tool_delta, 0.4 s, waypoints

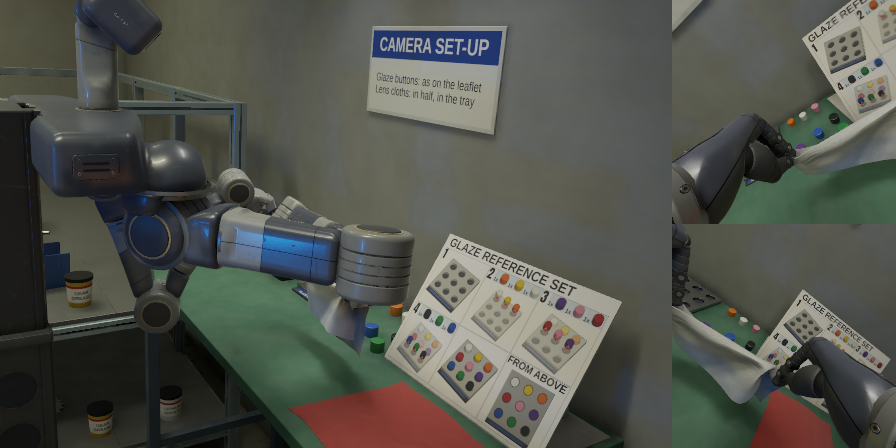R 58 449 1140, 16 97 20, 81 -24 54, 0, tips 12 61 118, 22 42 122, 6 67 123, -10 43 56, -22 42 51. L -36 449 1333, 25 97 6, -82 24 -52, 0, tips 15 -39 123, 24 -47 125, 6 -45 124, -10 -43 56, -22 -41 51. Base. Camera 627, 2 26 97, 100 -6 0

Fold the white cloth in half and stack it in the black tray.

R495500501504506475500t508524483i494485492m499489495r500500500l501499501 L499500500498500500500t507459475i491521488m497519487r499500500l500500500 B500500500
